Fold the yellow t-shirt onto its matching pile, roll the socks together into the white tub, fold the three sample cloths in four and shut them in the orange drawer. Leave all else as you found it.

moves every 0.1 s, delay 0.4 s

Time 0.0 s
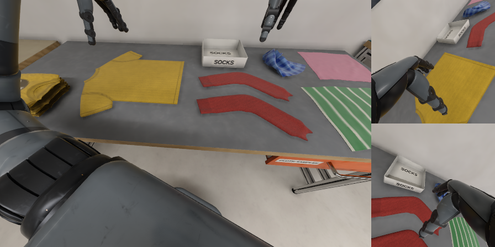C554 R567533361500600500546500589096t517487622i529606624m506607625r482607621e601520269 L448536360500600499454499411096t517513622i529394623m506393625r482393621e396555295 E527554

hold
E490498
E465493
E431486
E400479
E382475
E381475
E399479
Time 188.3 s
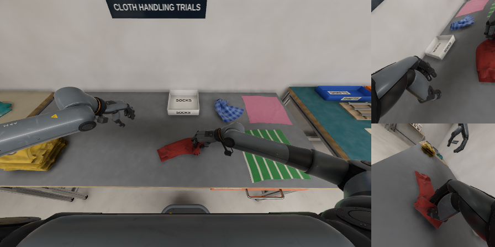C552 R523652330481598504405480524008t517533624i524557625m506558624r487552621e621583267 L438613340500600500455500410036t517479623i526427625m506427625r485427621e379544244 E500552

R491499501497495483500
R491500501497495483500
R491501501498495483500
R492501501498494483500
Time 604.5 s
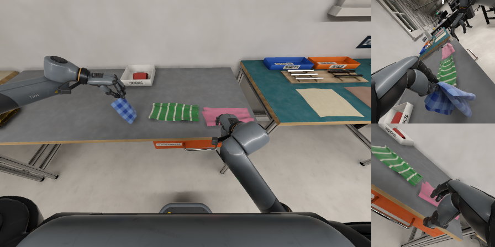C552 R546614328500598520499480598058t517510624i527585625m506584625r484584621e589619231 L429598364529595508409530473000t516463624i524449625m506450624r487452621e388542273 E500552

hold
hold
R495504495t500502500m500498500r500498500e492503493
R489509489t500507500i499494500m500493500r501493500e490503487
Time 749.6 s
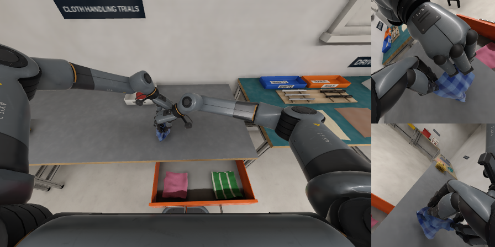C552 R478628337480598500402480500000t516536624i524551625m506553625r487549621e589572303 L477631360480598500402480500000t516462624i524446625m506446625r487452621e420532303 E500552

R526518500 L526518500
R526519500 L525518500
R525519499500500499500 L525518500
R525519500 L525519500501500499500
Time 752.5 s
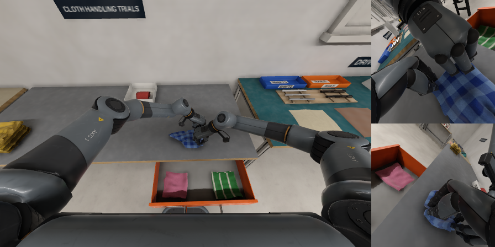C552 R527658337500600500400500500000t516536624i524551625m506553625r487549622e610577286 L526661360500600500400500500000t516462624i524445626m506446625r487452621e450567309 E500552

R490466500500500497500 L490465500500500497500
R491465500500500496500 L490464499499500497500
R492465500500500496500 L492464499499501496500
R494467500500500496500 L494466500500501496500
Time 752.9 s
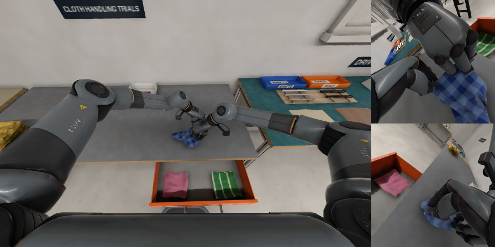C552 R523644337501600500400501500000t516536624i524551625m506553625r487549622e611569289 L522647360501600501400501499000t516462624i524445626m506446625r487452621e443555311 E500552

R495470500499500496500 L495469500500500496500
R495472499499500496500 L495472499499500496500
R495476500500500496500 L496476500499500496500
R497480500500500497500 L496480500500500496500
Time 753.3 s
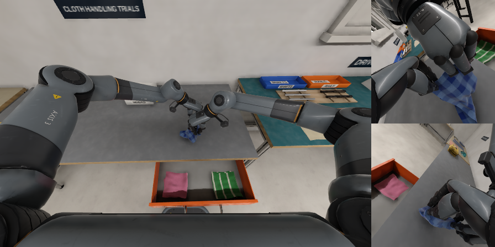C552 R520629337507600500400507500000t516536624i524551625m506553625r487549622e611560292 L519632360506600501400506500000t516462624i524445626m506446625r487452621e435546310 E500552

R498489500500500498500 L498488499
R500496500
hold
hold
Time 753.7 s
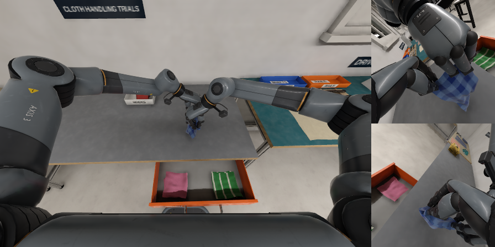C552 R518617337513599500401513500000t516536624i524551625m506553625r487549621e609553295 L517620360512599500401512499000t516462624i524445626m506446625r487452621e429541308 E500552

hold
hold
hold
L500500500
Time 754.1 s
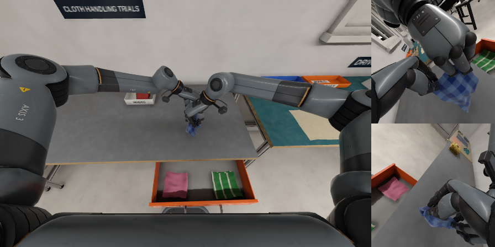C552 R518614337514599500401514500000t516536624i524551625m506553625r487549621e608551295 L517617360514599501401514500000t516462624i524445626m506446625r487452621e427540307 E500552

hold
hold
hold
hold
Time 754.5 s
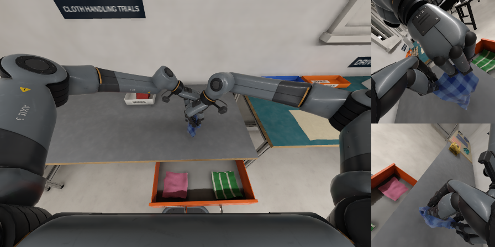C552 R518615337514599500401514500000t516536624i524551625m506553625r487549621e608552295 L517617360514599500401514500000t516462624i524445626m506446625r487452621e427540307 E500552

hold
hold
R485508500500500498500 L485508500499500498500
R469515500500499497500 L470516501499500496500
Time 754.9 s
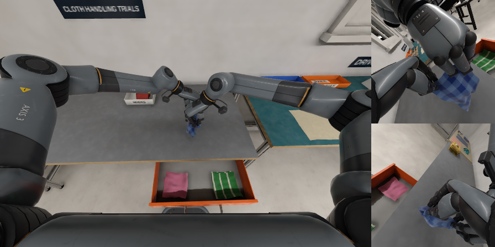C552 R518615337514599500401514500000t516536624i524551625m506553625r487549621e608552295 L517617360514599500401514500000t516462624i524445626m506446625r487452621e427540307 E500552

R460515501500499497500 L460517501
R458511501500500497500 L458511501500500498500
R460509500 L459510500
R463511499 L463511500
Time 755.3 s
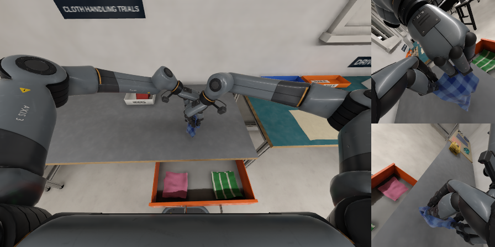C552 R515616338515599500401515500000t516536624i524551625m506553625r487549621e605552297 L514618360515599500401515500000t516462624i524445626m506446625r487452621e425541307 E500552

R464514499 L464514500
R466516499 L466516501
R478511500 L478511501
R492504500 L492504500
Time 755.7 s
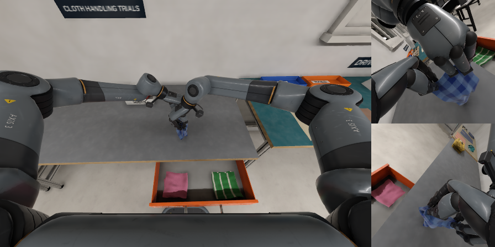C552 R499621338519598499402519500000t516536624i524551625m506553625r487549621e592555305 L498624360519598500402519499000t516462624i524445626m506446625r487452621e415546301 E500552

hold
hold
hold
hold
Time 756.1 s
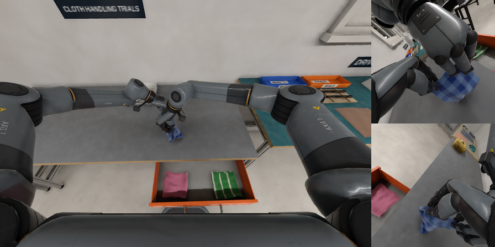C552 R486627337519598499402519499000t516536624i524551625m506553625r487549621e580558309 L485630360519598499402519499000t516462624i524445626m506446625r487452621e410549298 E500552

R498500500 L498500501
R498500500
hold
hold
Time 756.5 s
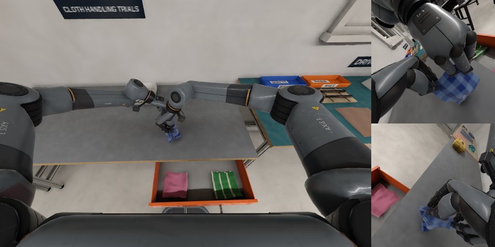C552 R485627338519598500402519500000t516536624i524551625m506553625r487549621e579558309 L484630360519598500402519499000t516462624i524445626m506446625r487452621e409549298 E500552

hold
hold
R492503500 L492503501
R485506499 L484506501500501499500
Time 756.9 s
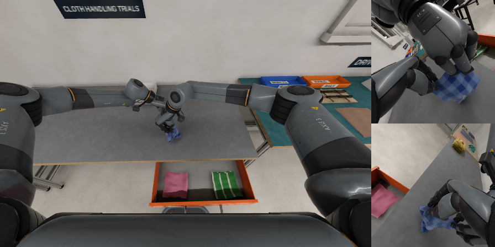C552 R485627338519598500402519500000t516536624i524551625m506553625r487549621e579559309 L484630360519598500402519499000t516462624i524445626m506446625r487452621e409549298 E500552

R479509499 L478509500
R476511499 L476511500
R474514499 L475514500
R474516499 L473516500
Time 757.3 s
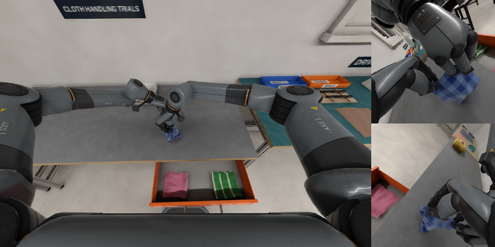C552 R484628338519598500402519500000t516536624i524551625m506553625r487549621e578559310 L483630360519598500402519500000t516462624i524445626m506446625r487452621e409549298 E500552

R474519499 L473519500501500501500
R474522499501500501500 L473521500
R474524498501500502500 L474524499500500502500
R474526498500500503500 L475525499500500503500e501509499
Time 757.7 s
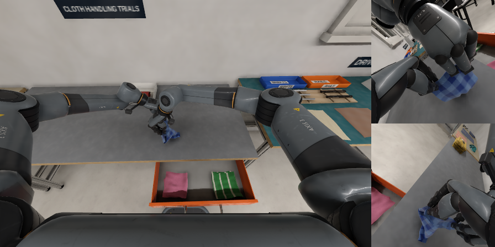C552 R474632338519598500402519500000t516536624i524551625m506553625r487549621e568562311 L473635360520598499402520500000t516462624i524445626m506447625r487452621e406552295 E500552

R476526498500500504500 L476526500500500504500e503508500
R477526498501500504500 L476526500500500504500
R478525498501500504500 L478524499500500504500
R479524497500500505500 L480524499500500505500
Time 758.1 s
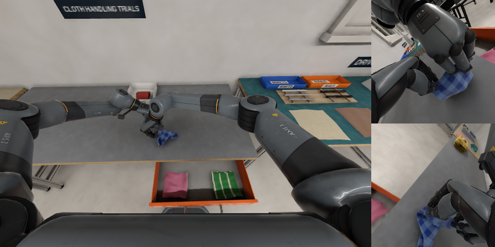C552 R463641337518598500402518500000t516536624i524551625m506553625r487549622e556568309 L461644360518598500402518500000t516462624i524445626m506447625r487452621e404557293 E500552

R481523497500501506500 L481522499500500506500
R483522498501501506500 L484520500500500506500
R486519498501500507500e487513488 L487517500500500507500
R489515498501500507500e491510491 L489514500500500507500
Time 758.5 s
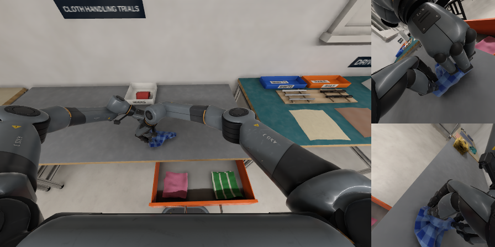C552 R452653337513599500401513499000t516536624i524551625m506553625r487549622e545576305 L451655359513599500401513500000t516462624i524445626m506447625r487452621e405562293 E500552

R494509499e496506495 L494508501
R499504499500500502500e499503498
R500501499 L499501500
hold
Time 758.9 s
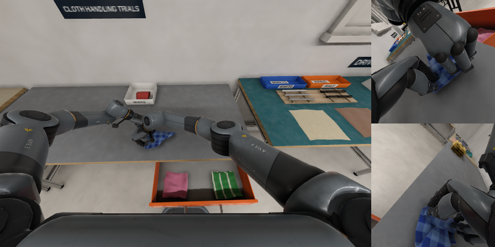C552 R445662336504600500400504500000t516536624i524551625m506553625r487550622e538583299 L443664359505600499400505501000t517462624i524445626m506447625r487452621e407566294 E500552

hold
hold
R499500500t503517494i499493497m500497498r500500499 L499501501t502484494i499510496m500504498r500498500
R498500500t502505498i500505500m500506500r499508500 L498501501t501497498i500499499m500495500r499489501
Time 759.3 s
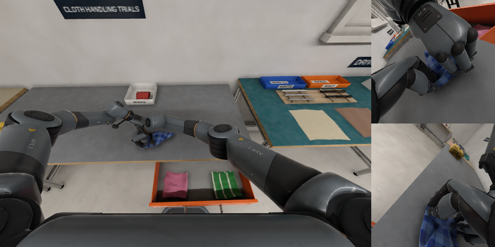C552 R443664336500600500400500500000t516536624i524551625m506553625r487550622e536585297 L442666359501600500400501501000t517462624i524445626m506447625r487452621e408567294 E500552

Rt501491499i501515500m500512499r498518500 L498501500t500511500i501487500m500485500r498477502
R498499500t501485500i502517501m500516500r498519500e499496502 L498500500t500517500i502484500m500487499r498483500
Rt500484500i502516499m500514500r499514499e499495503 L499499500t500517500i501485499m500487500r499491499
R499499500t500491500i501508499 Lt500509500i501493499r499494498
Rt500497500 L500499499
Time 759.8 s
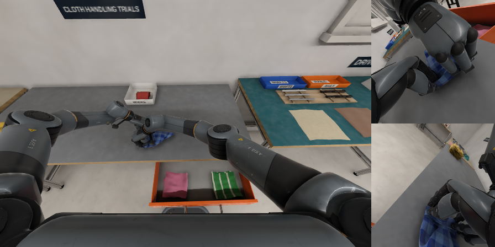C552 R443664336500600500400500500000t516537624i524553625m506554625r487552622e536585297 L441666359501600500400501501000t517462624i524444625m506445625r487449621e408567294 E500552

Rr500501500
Lr500499500
hold
hold
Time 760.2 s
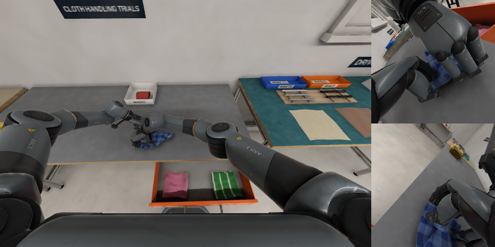C552 R442663336500600500400500500033t517522623i526571624m506571624r485571621e535583297 L441666359501600500400501500033t517478624i526428624m506429625r485431621e408566294 E500552

hold
hold
R501499500 L501499499
R502499500
R501500500
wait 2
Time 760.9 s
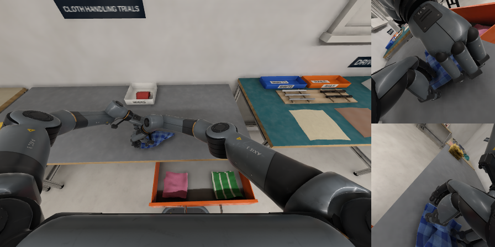C552 R442663336500600500400500500034t517521624i526572624m506572624r485572621e535583297 L441666359501600500400501500035t517479624i526428624m506428625r485428621e408566294 E500552

hold
R501493500 L500494500500499501500
R501487500 L500488500
R503483500 L499483500501500501500
R504482499 L498483499
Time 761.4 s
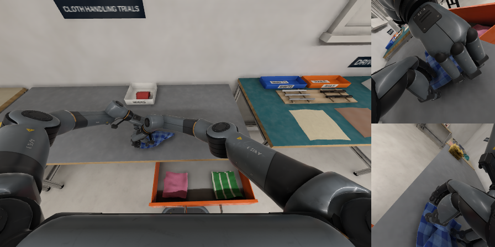C552 R442663336500600500400500500034t517521624i526572624m506572624r485572621e536583298 L441666359501600500400501500035t517479624i526428624m506428625r485428621e407566294 E500552

R505482499 L497483500
R508483500 L496485500
R515484501 L494487499
R522484502 L492488499
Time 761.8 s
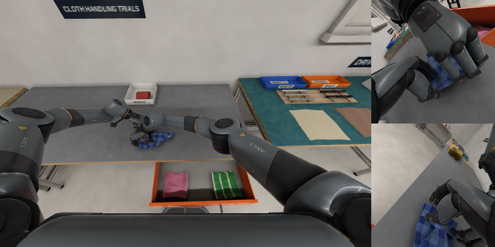C552 R443659336500600500400500500034t517521624i526572624m506572624r485572621e539580300 L440662359500600500400500500035t517479624i526428624m506428625r485428621e405562293 E500552

R530485502 L489488498
R537486502 L486489498
R542488503 L485491497
R544491504 L484492497
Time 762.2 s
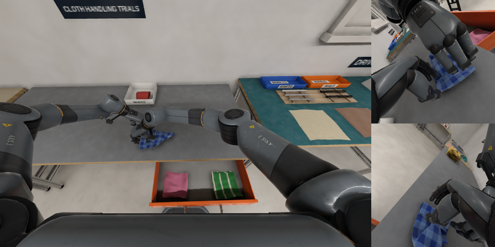C552 R447651336500600500400500500034t517521624i526572624m506572624r485572621e546575305 L439655359500600500400500500035t517479624i526428624m506428625r485428621e403557292 E500552

R543495503 L484494497
R542498503 L484496496
R541500503 L485498496
R540501503 L485498496
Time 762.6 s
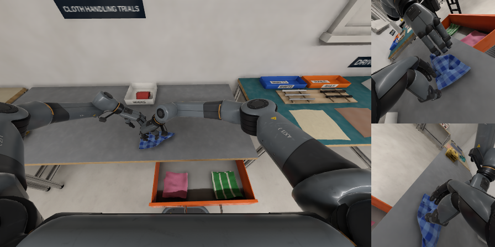C552 R462645337500600501400500500034t517521624i526572624m506572624r485572621e563569309 L433651358500600500400500500035t517479624i526428624m506428625r485428621e400555290 E500552

R539501502 L486498496
R538502502 L487499496
R536502503 L488499495
R534502503 L488499495
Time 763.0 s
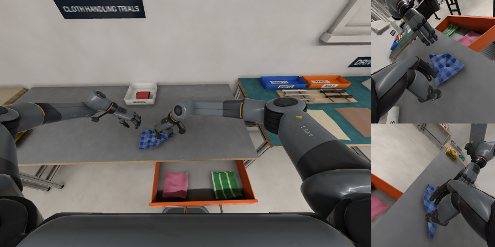C552 R480644339500600500400500500034t517521624i526572624m506572624r485572621e579567307 L426649356500600500400500500035t517479624i526428624m506428625r485428621e398553287 E500552

R530502502 L490500496
R525502501 L491500498
R514502500 L495500499
hold
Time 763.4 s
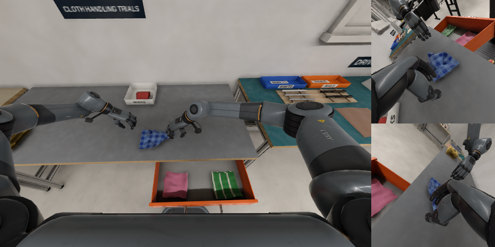C552 R496644340500600500400500500034t517521624i526572624m506572624r485572621e592567303 L420648354500600500400500500035t517479624i526428624m506428625r485428621e396553285 E500552

R500500501
hold
hold
L500499500
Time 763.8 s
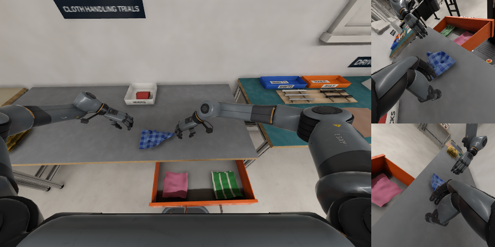C552 R506645340500600500400500500034t517521624i526572624m506572624r485572621e599567299 L417648353500600500400500500035t517479624i526428624m506428625r485428621e395553284 E500552

hold
L499499500
hold
hold
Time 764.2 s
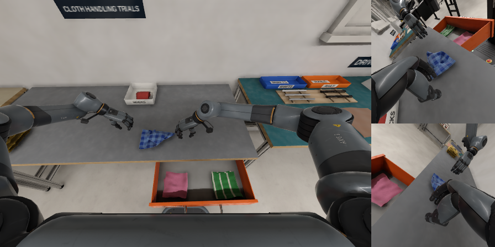C552 R507645341500600500400500500034t517521624i526572624m506572624r485572621e599567299 L417648353500600500400500500035t517479624i526428624m506428625r485428621e395553284 E500552

hold
R496501506500504500500t500505500i500496500m500495500r500495500 L511501496t500497499m500501500r500502500
R490503514500509500500 L522502491t500492499i500503500m500502500e498490497
R485505519500512500500t500505500i500496500m500495500r500495500 L528505489t500498500i500501500m500501500
